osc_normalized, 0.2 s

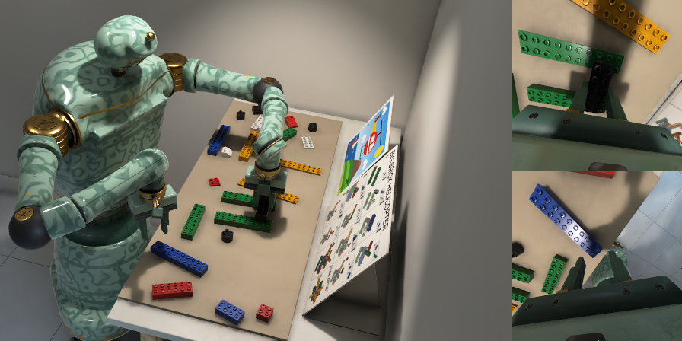R 441 -194 82, 1 0 -100, -43 -90 0, 43. L 585 97 48, 0 1 -100, 91 41 0, 30. Base. Camera 1185 -954 1084, -41 68 -60, 82 56 7

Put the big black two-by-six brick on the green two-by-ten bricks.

[0.000, 0.000, 0.000, 0.000, 0.000, 0.000, 0.21, 0.000, 0.001, 0.030, -0.011, -0.017, 0.000, 0.17, 0.000, 0.000, 0.000]
